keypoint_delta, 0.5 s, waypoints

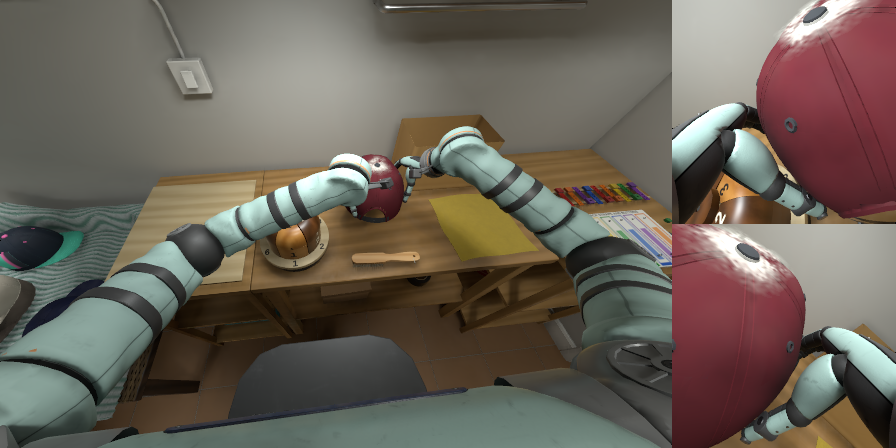R 172 435 443, -19 98 -5, -24 0 97, 81, tips 14 -10 103, 19 89 104, 3 90 105. L 30 443 395, 19 98 7, 37 0 -93, 81, tips 14 10 103, 18 -89 104, 3 -89 106. Base. Head -6 51. Camera 1428, 0 81 58, 100 0 0

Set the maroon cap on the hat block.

R437470486500500499498501499t502501499i502502499m500500500 L442471487499499500500499501t501501499i503500500m500500500 B500500500
